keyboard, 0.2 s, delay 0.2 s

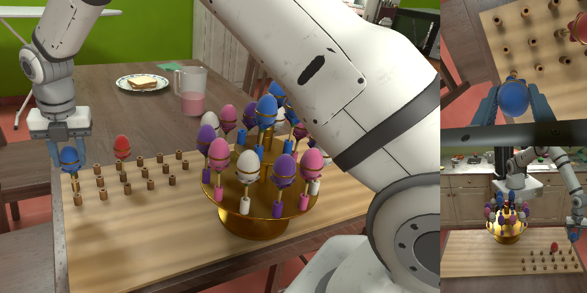R -303 399 607, -2 99 10, 97 -1 24, 40. Base. Camera 535, 3 49 87, 100 -7 0

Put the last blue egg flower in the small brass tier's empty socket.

> d30 r36 x5
